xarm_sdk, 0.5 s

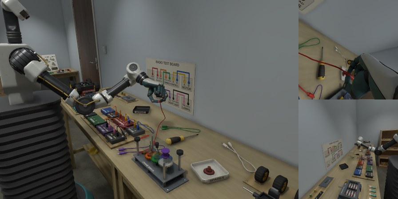R 542 -527 202, -18 -49 -85, 76 -62 20, 0, tips 18 36 106, 19 57 108, 6 45 62, -10 43 56, -22 42 50. Base. Camera -43 -1287 533, 54 78 -31, 82 -57 -3
arm.set_servo_cartesian([542.1, -526.7, 202.0, 166.8, 28.6, 44.0])
arm.set_gripper_position(0)
arm.move_thumb(17.8, 36.1, 105.7)
arm.move_index(18.5, 56.6, 108.1)
arm.move_middle(6.5, 45.3, 62.3)
arm.move_ring(-10.1, 43.5, 55.6)
arm.move_little(-21.9, 41.9, 50.4)
base.move(0.0, 0.0, 0.0)

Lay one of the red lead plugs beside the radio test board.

arm.set_servo_cartesian([541.8, -525.6, 360.2, 157.7, 31.3, 40.5])
arm.move_thumb(19.9, 48.1, 99.7)
arm.move_index(20.7, 45.6, 101.3)
arm.move_middle(6.5, 45.4, 62.3)
arm.move_ring(-10.2, 43.7, 55.5)
arm.move_little(-21.4, 41.4, 51.2)
